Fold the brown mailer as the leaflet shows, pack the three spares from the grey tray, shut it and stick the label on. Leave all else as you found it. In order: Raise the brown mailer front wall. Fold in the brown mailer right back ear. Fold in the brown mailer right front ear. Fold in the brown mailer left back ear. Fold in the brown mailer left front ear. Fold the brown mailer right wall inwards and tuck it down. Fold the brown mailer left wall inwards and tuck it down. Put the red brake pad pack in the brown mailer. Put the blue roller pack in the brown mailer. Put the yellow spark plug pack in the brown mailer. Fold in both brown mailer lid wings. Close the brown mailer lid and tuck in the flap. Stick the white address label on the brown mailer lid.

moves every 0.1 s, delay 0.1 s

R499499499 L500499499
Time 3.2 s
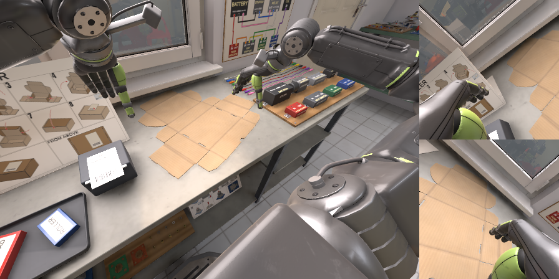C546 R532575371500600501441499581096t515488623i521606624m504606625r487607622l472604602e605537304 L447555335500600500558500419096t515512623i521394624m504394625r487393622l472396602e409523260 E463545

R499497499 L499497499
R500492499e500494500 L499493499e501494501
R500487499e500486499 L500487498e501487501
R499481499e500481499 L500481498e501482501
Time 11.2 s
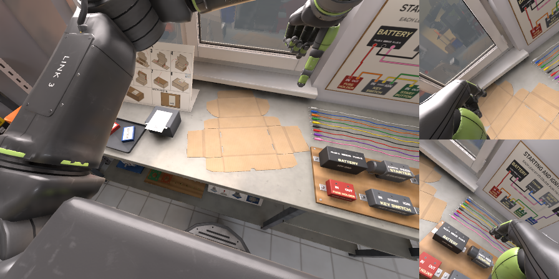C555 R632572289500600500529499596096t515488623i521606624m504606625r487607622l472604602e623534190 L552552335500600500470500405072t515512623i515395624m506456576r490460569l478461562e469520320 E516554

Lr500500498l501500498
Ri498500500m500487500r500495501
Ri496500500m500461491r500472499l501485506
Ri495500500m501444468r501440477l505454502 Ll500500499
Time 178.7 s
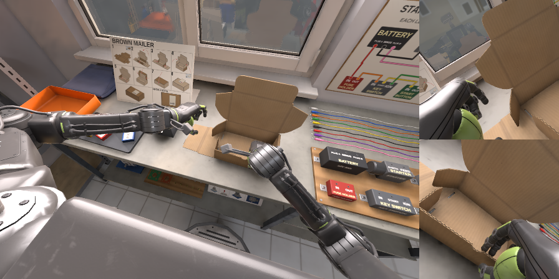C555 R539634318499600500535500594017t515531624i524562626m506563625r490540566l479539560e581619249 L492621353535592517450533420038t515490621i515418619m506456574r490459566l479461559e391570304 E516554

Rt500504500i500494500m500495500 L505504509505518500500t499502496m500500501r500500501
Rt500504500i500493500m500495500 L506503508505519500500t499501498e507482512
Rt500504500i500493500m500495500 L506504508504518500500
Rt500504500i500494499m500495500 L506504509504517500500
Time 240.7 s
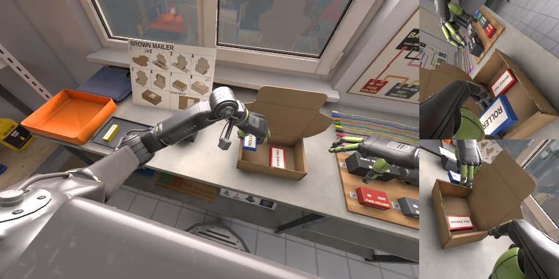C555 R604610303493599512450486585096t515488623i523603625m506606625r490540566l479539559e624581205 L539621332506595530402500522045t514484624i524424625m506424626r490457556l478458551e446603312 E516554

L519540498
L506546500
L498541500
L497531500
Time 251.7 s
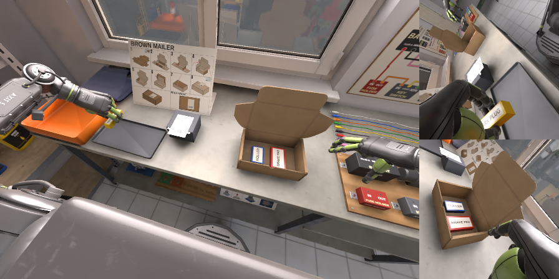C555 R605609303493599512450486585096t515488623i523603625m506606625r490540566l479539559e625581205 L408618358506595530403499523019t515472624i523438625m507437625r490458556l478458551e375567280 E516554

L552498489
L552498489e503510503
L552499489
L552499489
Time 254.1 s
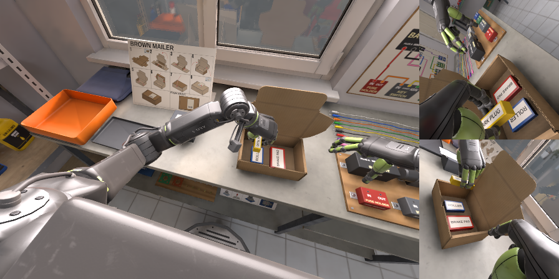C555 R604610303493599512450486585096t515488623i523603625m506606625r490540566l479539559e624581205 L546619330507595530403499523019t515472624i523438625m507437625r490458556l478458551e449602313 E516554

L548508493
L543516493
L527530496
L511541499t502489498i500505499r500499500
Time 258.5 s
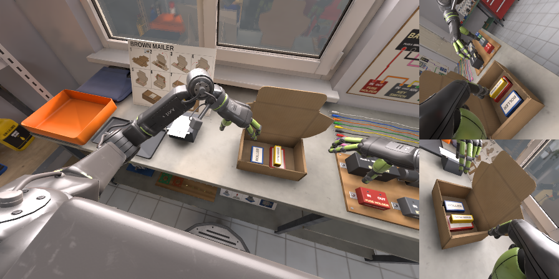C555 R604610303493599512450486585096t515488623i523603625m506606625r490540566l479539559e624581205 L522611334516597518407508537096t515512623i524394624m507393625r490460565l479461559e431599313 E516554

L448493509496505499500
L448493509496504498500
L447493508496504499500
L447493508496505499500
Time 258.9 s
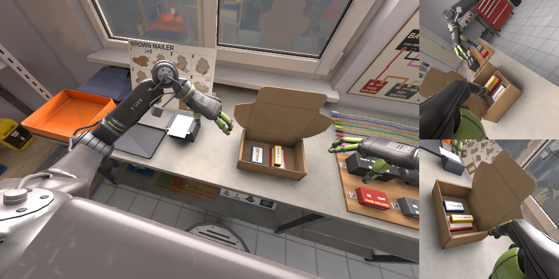C555 R605610303493599512450486585096t515488623i523603625m506606625r490540566l479539559e624581205 L499608338520597511411513543096t515512623i524394624m507393625r490460565l479461559e414596309 E516554

L448493508496505499500
L460494507497504499500e483493493
L481497503
hold
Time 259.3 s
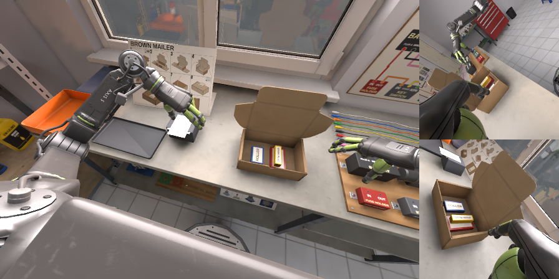C555 R605610303493599512450486585096t515488623i523603625m506606625r490540566l479539559e624581205 L478605342522597504414518548096t515512623i524394624m507393625r490460565l479461559e403591305 E516554

hold
hold
hold
hold
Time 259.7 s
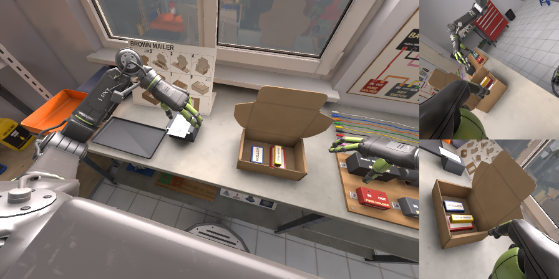C555 R605609303493599512450486585096t515488623i523603625m506606625r490540566l479539559e624581205 L477605342522598504414517549096t515512623i524394624m507393625r490460565l479461559e403591305 E516554

L500500499
hold
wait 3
B500494501
B499482503
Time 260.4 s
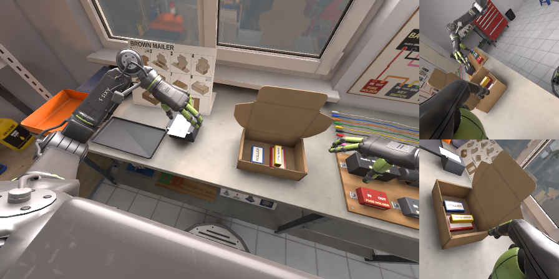C555 R605609303493599512450486585096t515488623i523603625m506606625r490540566l479539559e624581205 L478605342522598504414517549096t515512623i524394624m507393625r490460565l479461559e403591305 E516554

R502500499500500501500 L502499498 B498468506
B498456508
B497450508
R502500498 B497449508
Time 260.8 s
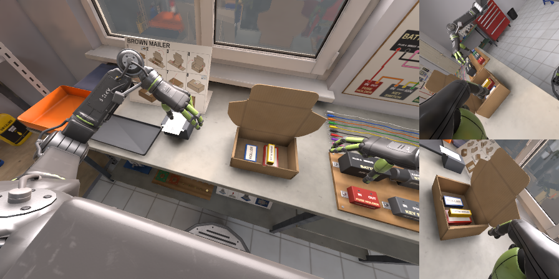C555 R606609303493599512450486585096t515488623i523603625m506606625r490540566l479539559e626581204 L479605342522597504414518548096t515512623i524394624m507393625r490460565l479461559e405591304 E516554

B498453508
B498462507
B498473505
B499488503
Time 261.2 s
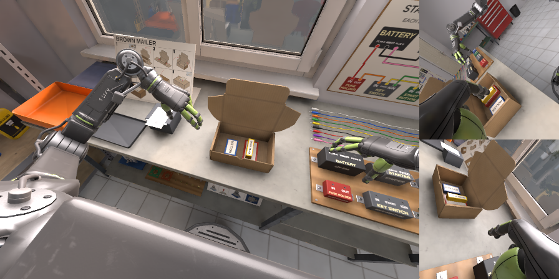C555 R604610303492599512450485585096t515488623i523603625m506606625r490540566l479539559e623581206 L477605342521598504414517549096t515512623i524394624m507393625r490460565l479461559e402591305 E516554

hold
hold
hold
hold
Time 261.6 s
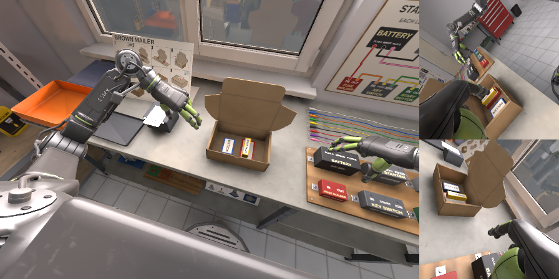C555 R604609303493599512450486585096t515488623i523603625m506606625r490540566l479539559e624581205 L477605342522597504414518548096t515512623i524394624m507393625r490460565l479461559e403591304 E516554

hold
hold
hold
hold
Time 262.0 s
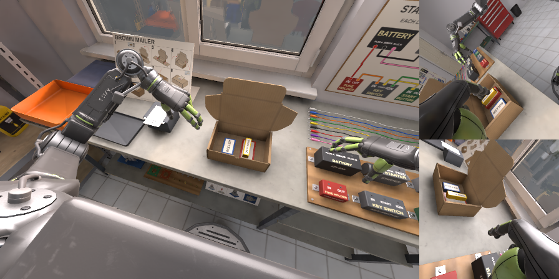C555 R604609303492599512450486585096t515488623i523603625m506606625r490540566l479539559e624581205 L478605342522598504414517549096t515512623i524394624m507393625r490460565l479461559e403591305 E516554

hold
E496500
E480503
E461506
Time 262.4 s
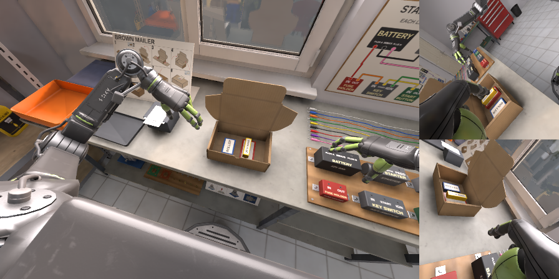C555 R604609303493599512450486585096t515488623i523603625m506606625r490540566l479539559e624581205 L477605342522598504414517548096t515512623i524394624m507393625r490460565l479461559e403591304 E516554

E455507
hold
hold
hold
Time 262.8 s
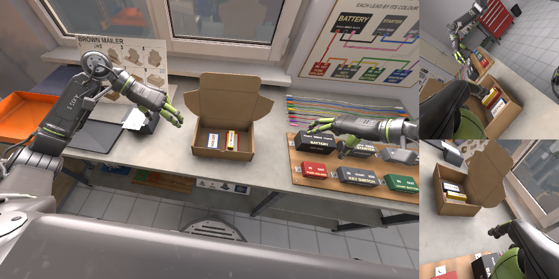C556 R591609319491599511437486576096t515488623i523603625m506606625r490540566l479539559e627581226 L460605338521598507408517534096t515512623i524394624m507393625r490460565l479461559e392590289 E507556

hold
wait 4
Lm499501500
Li498500500m498517499
Li495500499m498544487
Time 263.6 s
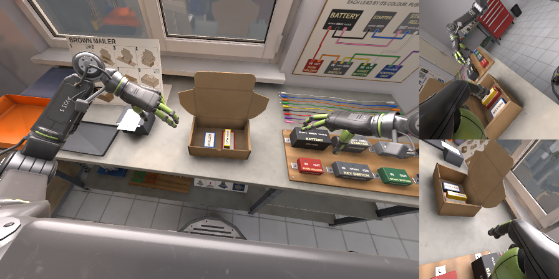C556 R590609321491599511435486575096t515488623i523603625m506606625r490540566l479539559e627581229 L458605337521598508407517532096t515512623i523394624m506394625r490460565l479461559e391590287 E506556

Li493500499m500557463
Li494499499m501541455
Lm502519467
Lm501505487
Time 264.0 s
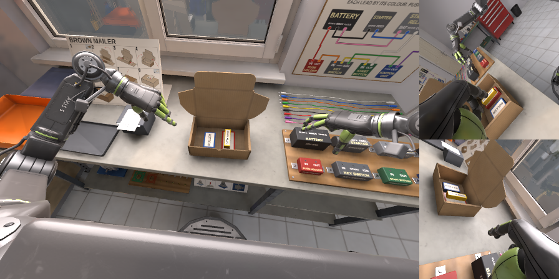C556 R590609321491599511435486575096t515488623i523603625m506606625r490540566l479539559e627581229 L458605337521598508407517532072t515512623i516398625m506454585r490460565l479461559e391590287 E506556

Lm500502493
Li500498499
hold
Ri499503499m499494500
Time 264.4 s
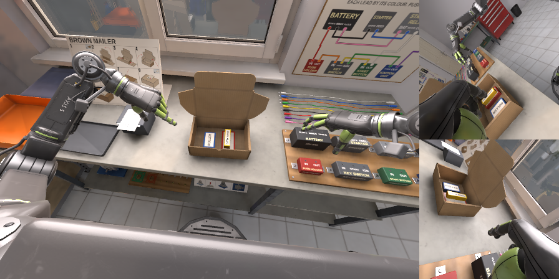C556 R590609321491599511435486575096t515488623i523603625m506606625r490540566l479539559e627581229 L458605337521598508407517532070t515512623i515397625m506457575r490460565l479461559e391590287 E506556

Ri496503499m498467495
Ri493503499m499444473
Ri493501499m500448456
Rm503472460
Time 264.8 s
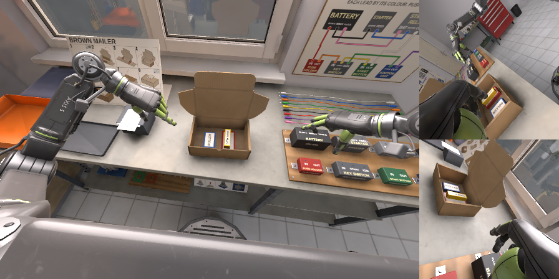C556 R590609321491599511435486575080t515488623i518605624m503560610r490540566l479539559e627581229 L458605337521598508407517532070t515512623i516399625m506457575r490460565l479461559e391590287 E506556

hold
Rm500498492
Rm500499494
Rm500500496
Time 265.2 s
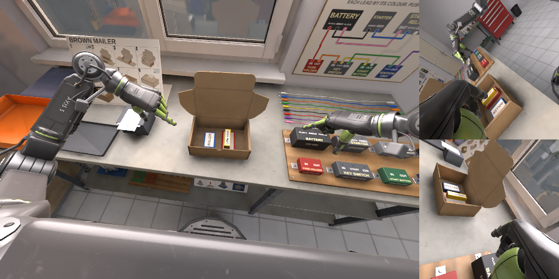C556 R590609321491599511435486575071t515488623i515604624m506543578r490540566l479539559e627581229 L458605337521598508407517532070t515512623i516399625m506457575r490460565l479461559e391590287 E506556

hold
hold
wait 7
R494496504504494501500t500508501i500492501 L500497504502503497500t500486501i500507500
R489493510508487502500t500511501i500488501 L499496510504505494500t500482501i500511500
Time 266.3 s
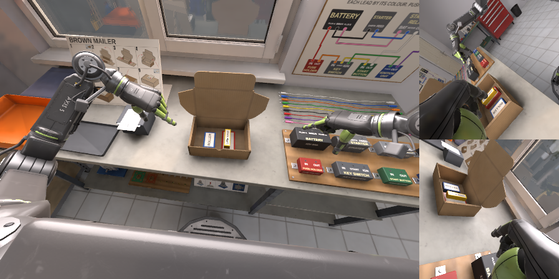C556 R589609322490599511435485574071t515488623i515604624m506544574r490540566l479539559e627581229 L458605337521597508407518533069t515512623i516399625m506457575r490460565l479461559e391590287 E506556

R488492513509485503500t500513501i500488501 L499496512505506494500t500484501
R488492513509485503500t500512500 L499495512505506494500t500486500i500510499
R488492512509485503500t500512500i500492499 L499495512505506493500t500486500i500512500
R488492511509485503500t500513500i500491499 L499495511504507493500t500487500i500513500
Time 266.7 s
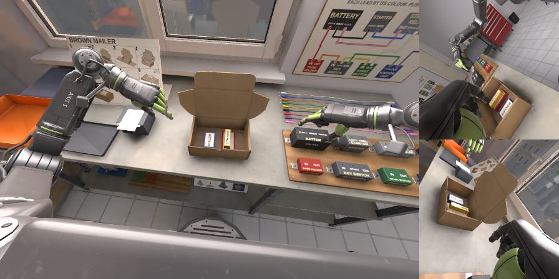C556 R584606328483596521421474555048t515504624i515590626m506544574r490540566l479539559e624587235 L458603343532594512413524543041t515491624i516413625m506457575r490460565l479461559e394591289 E506556

R488492511509485502500t500513500i500490500 L499495511504507494500t500489500i500513500
R488492512509485502500t500511500i500488500 L498496512505506494500t500491500i500512500
R488492512509485503500t500509500i500488500 L499496512505506494500t500501500i500502500m500500499
R488493512509485503500t500508500i500490500 L499495512505506494500t500496499i500506499m500500498r500500499l500500498
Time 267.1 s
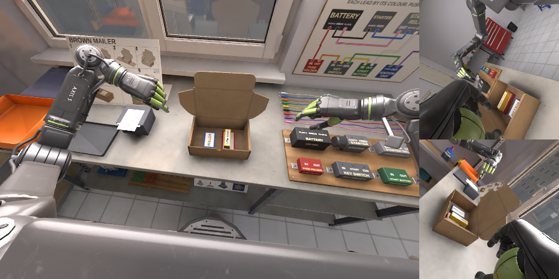C556 R579602334474592529412465531027t515518624i515576626m506544574r490540566l479539559e620592245 L458601349543589514420530553020t515477624i516429625m506457574r490460565l479461559e398591293 E506556

R488492512509485503500t500505499i500494499m500500499r500500499 L499496512504506494500t500498500i499503500m500499500r500500501l500500501
R488492512509485503500t500501500i500497500m500500499r500499500 L499496511504506494500m500500501l500500501
R489492513509485502500t501505499i501493499r500500499 L500496511505506493500t500501500i500499500m500500501l500500501
R489493512509485502500t501514497i502484496m500500497r500500498l500500498 L500496512505506493500t500495499i501505499m500500499r500500499l500500499
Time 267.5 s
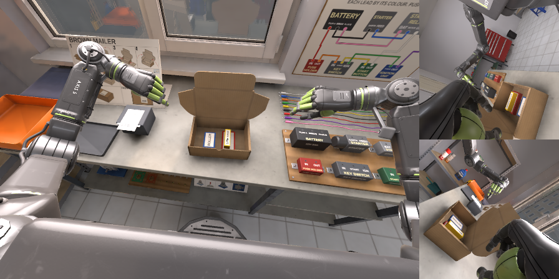C556 R574599340463586534409459505017t515524624i515569625m506544574r490540566l479539559e614594256 L459600354553584515429534562017t515476624i515431625m506457574r490460566l479461560e402589297 E506556

R488492512509485503500t500503499i500497499m500500501r500501500l500499500 L501497512504506494500t500498500i500503500m500499500r499500500l500500499e508489512
R488493512508486503500t500496501i499506501r500500501l500500501 L503497512504506494500t500494499i500506499m500500499r500500498l500500499e508488513
R489493513509486502500t499492502 L505498512505506494500t501492498i501509498m500500497r500500497l501500497
R488494513509485502500 L508500512505506494500t500502501i500497501m500500501r500500501l500500501
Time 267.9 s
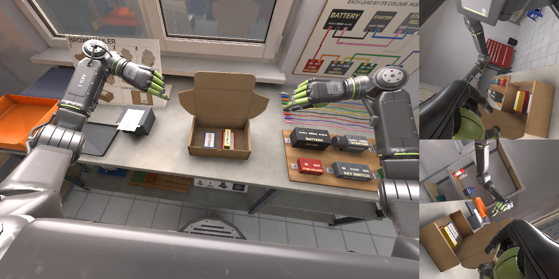C556 R569597346452580535413456479012t515528624i516565625m506544574r490540566l479539559e608593268 L460598360563577514439537571011t515472623i516436625m506456573r490460565l479461559e406586302 E506556

R488495513509485503500 L511501513505505494500i499494501r500500502e515488514
R488497513509485503500 L513503512504505494500m500500502l500500502e516487515
R487499513509486502500 L513503510504505495500m500500501
R486501514509486502500 L512503507503504496500
